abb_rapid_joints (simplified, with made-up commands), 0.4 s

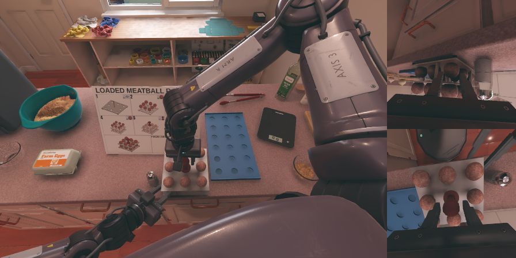R joints 112 24 -133 116 -51 4 -159, 397 -114 120, 0 0 -100, 42 91 0, 46. L joints 56 49 -121 118 18 -23 51, 348 -8 53, 43 -69 -58, 85 52 0, 34. Torso joints 902. Base. Head -23 53. Camera 124 -29 691, 55 -24 -80, -40 -92 0
T_ROB_R: MoveAbsJ [111.7,24.0,-133.1,115.5,-51.5,4.3,-159.5], v10, fine, tool0;
T_ROB_R: g_MoveTo 46.3;
T_ROB_L: MoveAbsJ [56.3,48.9,-121.3,118.3,18.5,-22.7,51.0], v10, fine, tool0;
T_ROB_L: g_MoveTo 33.7;
Set_torso [902.5];
Set_base [0.0,0.0,0.0];
Set_head [-23.5,52.7];

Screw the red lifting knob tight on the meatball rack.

T_ROB_R: MoveAbsJ [111.7,23.9,-133.1,115.4,-51.5,4.4,-159.5], v10, fine, tool0;
T_ROB_R: g_MoveTo 0.8;
